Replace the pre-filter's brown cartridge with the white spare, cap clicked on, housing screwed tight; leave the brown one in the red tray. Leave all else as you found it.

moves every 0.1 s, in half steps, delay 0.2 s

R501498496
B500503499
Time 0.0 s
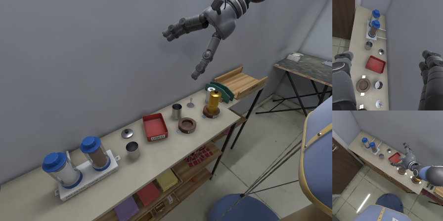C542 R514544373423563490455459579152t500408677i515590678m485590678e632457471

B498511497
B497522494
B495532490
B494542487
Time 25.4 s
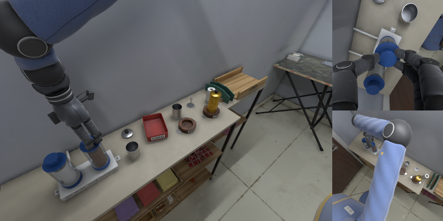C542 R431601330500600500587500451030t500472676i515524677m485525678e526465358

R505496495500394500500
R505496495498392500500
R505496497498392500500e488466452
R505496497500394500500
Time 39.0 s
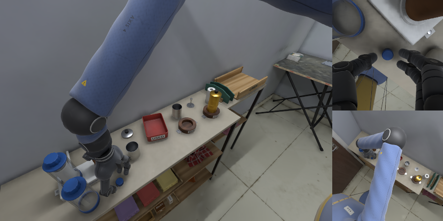C542 R452640312499600501526499597050t500463677i515536678m485535678e519481359

R490456524508492539500
R490458526509492541500e559492556
R488460526509492543500e566520572
R488462524507490543500e569522573
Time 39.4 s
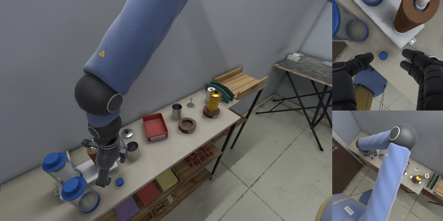C542 R450627316477597505522500598063t500456677i515542678m485542678e530471366

R488462524507490543500e565520564
R488462524506492545500e569528565
R488462524506492545500
R489466522505492540500
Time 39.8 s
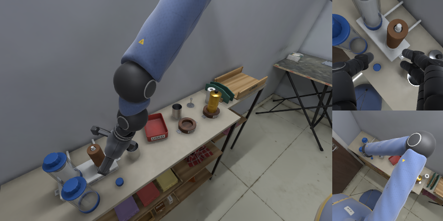C542 R447618323447585508515500599063t500456677i515542678m485542678e544473380

R493478515502496527500
hold
hold
hold
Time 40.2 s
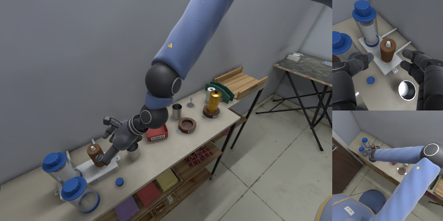C542 R444611328426567508510499599063t500456677i515542678m485542678e557480392

hold
hold
R485510501e507536516
R469526501e499572520
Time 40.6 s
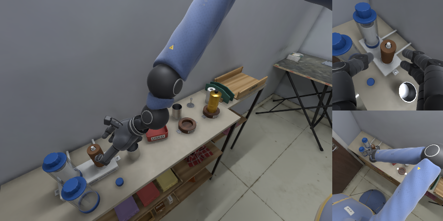C542 R444611328425566508510500599063t500456677i515542678m485542678e557481392

R460536503e489566512
R459534501e480546499
R466526496
R476520497
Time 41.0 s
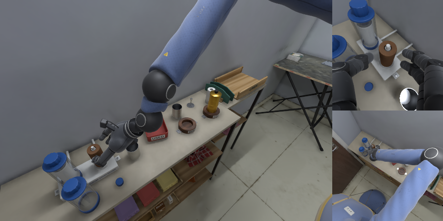C542 R438616329426566508510500599063t500456677i515542678m485542678e556491394

R488508497
R498502498
hold
R500498498t500505500i500495500m500495500
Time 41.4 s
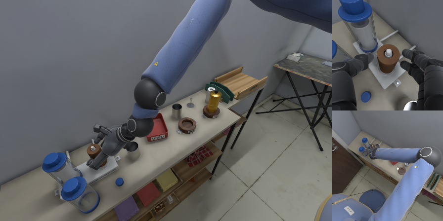C542 R432621329426566508510500599063t500456677i515542678m485542678e552496393

hold
Rt500505500i500495500m500495500
Rt500505500i500495500m500495500
Rt500505500i500495500m500495500
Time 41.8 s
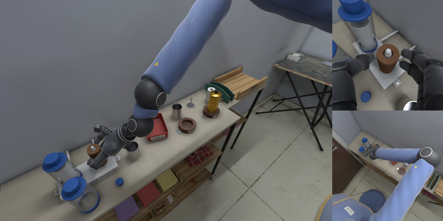C542 R433621329425566508510500599057t500460677i515539678m485539678e553496393

Rt500505500i500494500m500495500
Rt500505500i500494500m500495500
Rt500505500i500494500m500495500
Rt500501500i500499500m500499500
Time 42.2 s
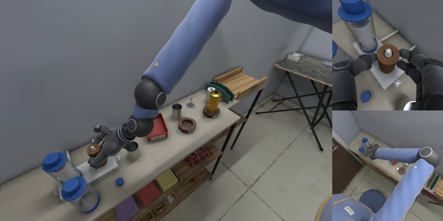C542 R433621329425566508510500599045t500465677i515533678m485533678e552496393

Rt500508497i500494498m500495498
Rt500516495i500489496m500489497
Rt500521493i500485495m500485496
Rt500519494
Rt500519494i500485496m500485496
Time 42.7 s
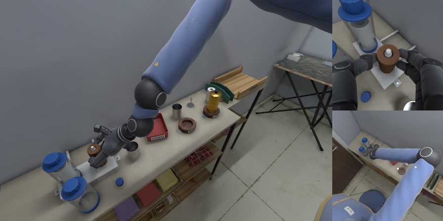C542 R433621329425566508510500599040t500468676i515530678m485531678e552496393

hold
hold
R500470498
R500440498
R501414496
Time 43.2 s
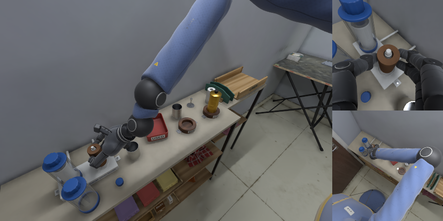C542 R433620329426566508510500599039t500468676i515530678m485531678e552496393

R499398496e521424490
R498392498e525416487
R502398500
R516428518500504498500
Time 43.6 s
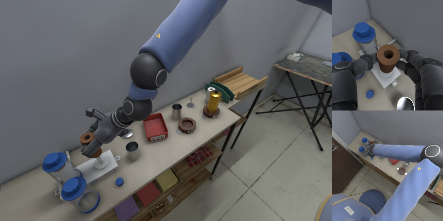C542 R433601329425566508510500599039t500469676i515530678m485531678e556483392

R535464535500508500500
R554500551500510500500e555502529
R565524564502512500500e558516534
R569534565502514500500e559524536
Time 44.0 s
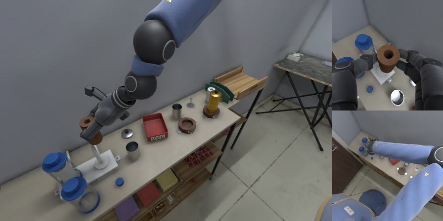C542 R438588335426566511514500599039t500469676i515530678m485531678e565471393

R570536563500516500500e563530537
R570532563500516500500e576552546
R569532565500514500500e589572551
R569534567500514500500e589562543
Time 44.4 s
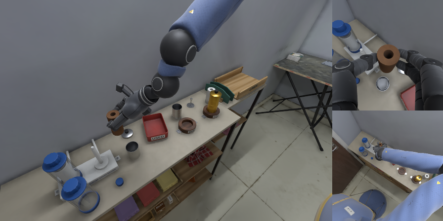C542 R454596351427566519525500597039t500469676i515530678m485531678e579475400

R569534565500514498500e585550534
R570532563500514498500e599568535
R569532565502514500500e602574531
R569534567502516500500e594556521
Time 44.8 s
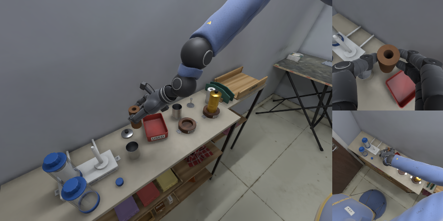C542 R470604366430566526535500594039t500469676i515530678m485531678e598487409

R564530562500514500500e583536513
R539518536500508500500
R510502509
hold
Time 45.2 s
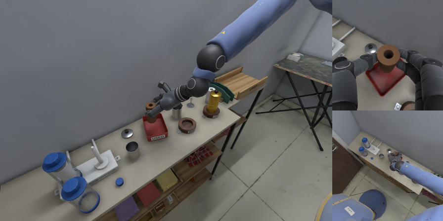C542 R485612381433566533545500590039t500469676i515530678m485531678e618499414

R497496495
hold
hold
hold
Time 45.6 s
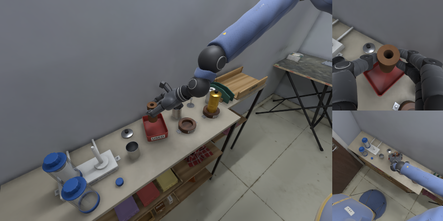C542 R485612382433566534545500589039t500469676i515530678m485531678e620500415

R501494496
hold
hold
hold
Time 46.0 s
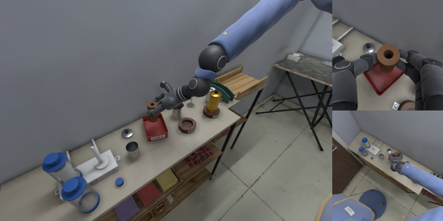C542 R485611382433566534545500589039t500469676i515530678m485531678e620500415

R503520495
R506544493
R505558495e499546506
R503562497e501548504
R501548496
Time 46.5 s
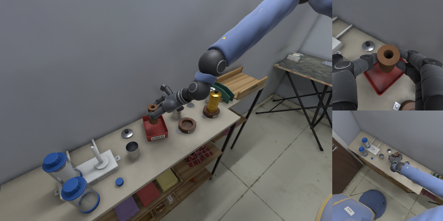C542 R485616381433566534545500589039t500469676i515530678m485531678e620504415

R501530496
R501516496
R501512496t500515496i500489497m500488497
R498506498t500505499i500496499m500496499
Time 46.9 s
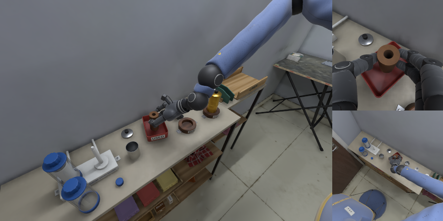C542 R486628381433566534545500589039t500469676i515530678m485531678e619512416

R498502498t500499500i500501500m500501500
Rt500498500i500502500m500502500
Rt500497500i500503500m500503500
Rt500496500i500504500m500504500
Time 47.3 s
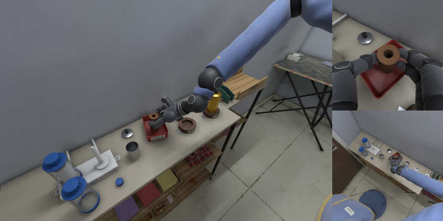C542 R486630381433566534545500589042t500467677i515531678m485532678e619514416

Rt500490500i500510500m500509500
Rt500492500
Ri500506500
hold
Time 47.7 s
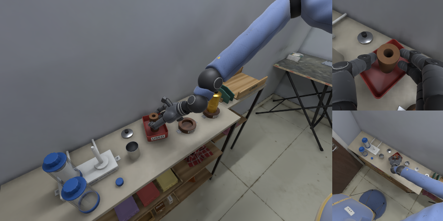C542 R486630381433566534545500589053t500462677i515537678m485537678e619514416

R501496496t500499500
R508488492
R519478488
R533464483
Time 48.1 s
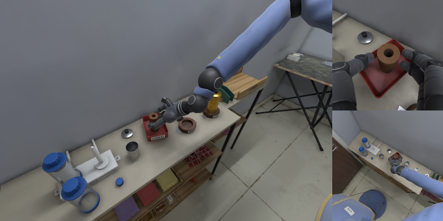C542 R486630381433566534545500589063t500456676i515542678m485542678e619514416

R546452480500502498500t500498500i500502500m500503500e562504500
R554442496499510496500
R560436518497518495500t500498500i500502500
R558432534495524493500
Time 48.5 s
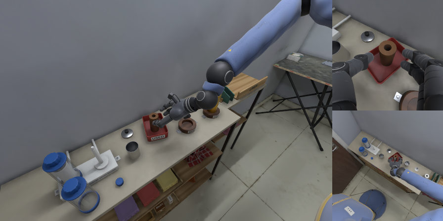C542 R495622378434567535546500589065t500455676i515543678m485543678e627512416

R560436542494530490500e503412488
R565446548494534488500
R570460553494536488500
R577474559492536488500e528482494
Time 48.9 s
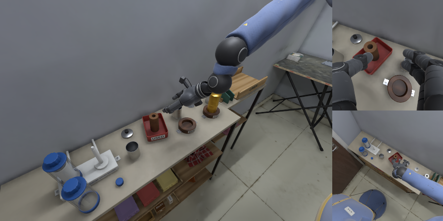C542 R509608386444571543562501579068t500454676i515544678m485545678e633498414

R581484559492538488500e535500498
R583490560492540490500e532488495
R580490561492540490500e534482493
R581490559492540492500e543484491
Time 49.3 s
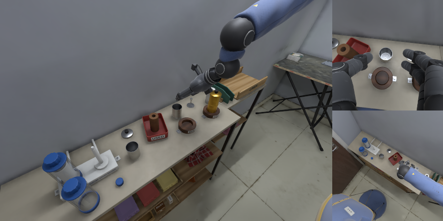C542 R527604399462577550580501559068t500454676i515544678m485545678e639492413

R581492559490538491500e550488489
R581496559490538491500
R579504559489538493500
R573522556491536496500
